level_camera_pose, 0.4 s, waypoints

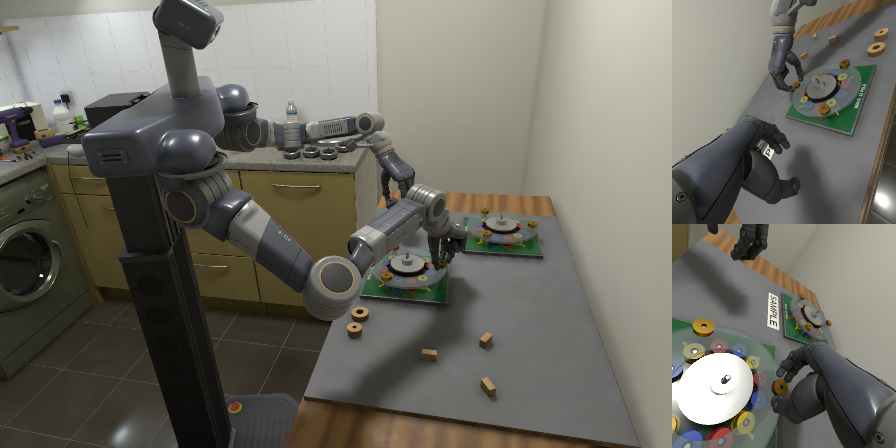R 223 630 1001, 1 100 -1, 63 0 78, 27, tips 14 25 124, 24 68 125, 6 67 125, -10 40 61, -22 39 56. L 138 571 1241, 0 100 0, -66 0 75, 44, tips 16 -17 124, 23 -76 125, 6 -76 125, -9 -40 66, -21 -39 59. Base. Camera 707, -3 45 89, 100 6 0
R556658500501600499563500578027t500500500i500500500m500500500r500500500l500500500 L534643560500600500434500575044t500500500i500500500m500500500r500500500l500500500 B500500500

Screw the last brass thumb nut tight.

R556658500500600500494500600027m500501500r500501504l501500504 Ll501500500
